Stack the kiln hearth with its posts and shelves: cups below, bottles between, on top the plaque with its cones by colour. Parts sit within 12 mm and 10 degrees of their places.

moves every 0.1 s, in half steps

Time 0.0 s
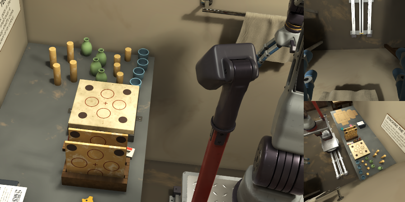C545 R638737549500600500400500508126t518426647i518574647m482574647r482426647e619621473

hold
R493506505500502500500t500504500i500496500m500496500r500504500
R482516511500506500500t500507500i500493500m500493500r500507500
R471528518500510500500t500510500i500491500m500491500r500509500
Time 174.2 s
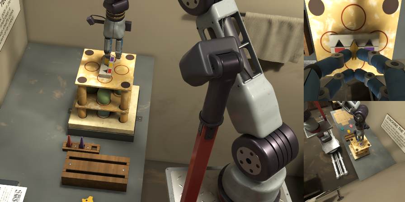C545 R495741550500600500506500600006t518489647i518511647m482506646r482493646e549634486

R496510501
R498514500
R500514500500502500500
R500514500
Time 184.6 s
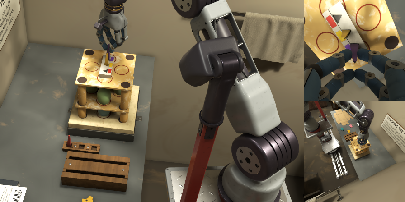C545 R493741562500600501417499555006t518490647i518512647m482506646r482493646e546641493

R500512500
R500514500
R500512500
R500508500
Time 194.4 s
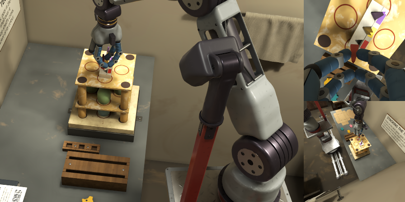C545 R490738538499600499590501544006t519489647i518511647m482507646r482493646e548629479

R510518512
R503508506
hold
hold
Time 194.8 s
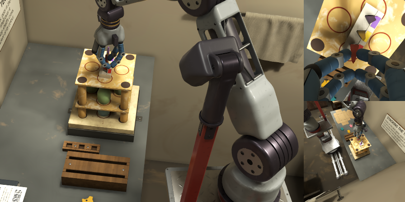C545 R492741539499600500590501544006t519489647i518511647m482507646r482493646e548630480

R500502498498492500500
R500506498496486503500
R500510500496488503500
R500514500
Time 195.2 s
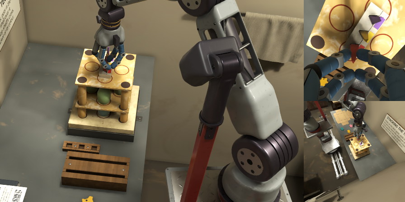C545 R492742539498600498586503550006t519489647i518511647m482507646r482493646e548631481

R500516500
R500516500
hold
hold
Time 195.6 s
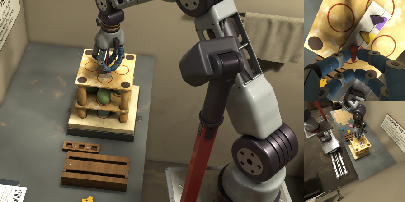C545 R492744539498600498586503550006t519489647i518511647m482507646r482493646e547632482

hold
Rt500502499i499497500
Rt500501500i500499500m500499500r500501500
Rt500499500i500500499m500501500r500499500
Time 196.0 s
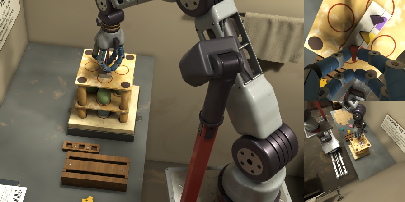C545 R492744539498600498586503550007t519488647i518512647m482507646r482493646e547632482

Ri500500499
Rt500499500i500501500m500501500r500499500
Rt500499500i500502500m500502500r500498500
Rt500497500i500503500m500503500r500496500
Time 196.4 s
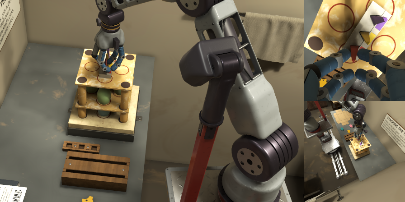C545 R492744539498600498586503550010t519487647i518513647m482509646r482491646e547632482

Ri500503500m500506500r500494500
hold
Rm500504501r500496501
R500498500
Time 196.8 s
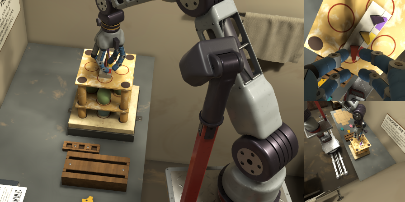C545 R492744539498600498586503550015t519485647i518515647m482514646r482486646e547632482

R500484500
R500466500m500501500r500499500
R502444498
R505430495t500499500i500501500m500501500r500499500
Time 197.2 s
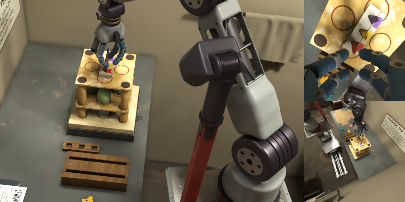C545 R492736539498600498586503550015t519484647i518515647m482515647r482485647e549630480

R517428481t500496500i500504500m500505500r500495500
R532438466t500492500i500508500m500508500r500492500
R553458446t500490500i500510500m500510500r500490500
R567476433t500492500i500509500m500509500r500491500
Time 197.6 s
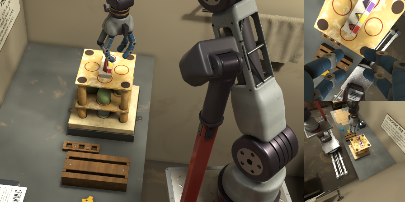C545 R500725531498600498586503550032t519475647i518524647m482524647r482476647e557621472

R573486423
R575488421
R571488424
R567490431
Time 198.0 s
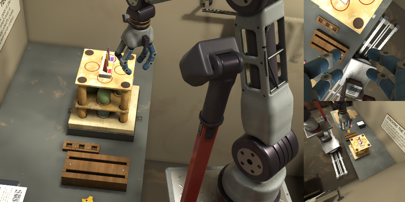C545 R514723515498600498586503550039t519472647i518528647m482528647r482472647e569612459

R551494446
R536496463
R519498482
R507498495
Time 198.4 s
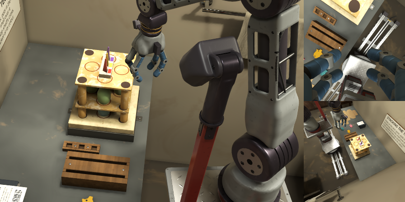C545 R521722508498600498586503550039t519472647i518528647m482528647r482472647e576609451

hold
hold
hold
hold
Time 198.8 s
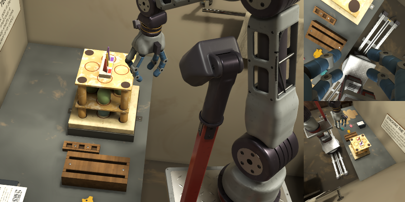C545 R521722509498600498586503550039t519472647i518528647m482528647r482472647e576609451

hold
hold
hold
hold
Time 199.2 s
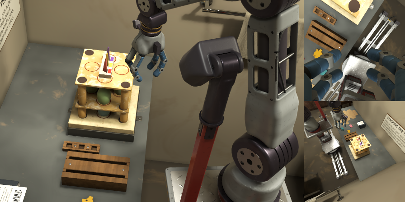C545 R521722509498600498586503550039t519472647i518528647m482528647r482472647e576609451

done
